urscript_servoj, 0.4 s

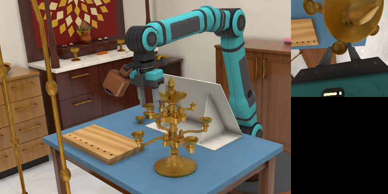R joints -31 11 82 1 89 -4, 665 364 259, -5 -1 -100, -57 82 3, 48. Base. Camera 1002 1486 642, -27 -92 -29, -95 30 -7
servoj([-0.5357, 0.2007, 1.4293, 0.0216, 1.5584, -0.0686])
rq_move(144)
set_base([0.000, 0.000, 0.0000])

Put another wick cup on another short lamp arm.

servoj([-0.5357, 0.2024, 1.4184, 0.0215, 1.5690, -0.0684])
rq_move(112)
set_base([0.000, 0.000, -0.0003])
